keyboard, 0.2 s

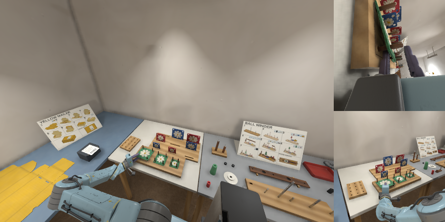R -233 776 597, 77 1 64, 1 -100 1, 30. Base. Camera 818, 0 50 87, 100 0 0

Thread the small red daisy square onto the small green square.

> a9 s7
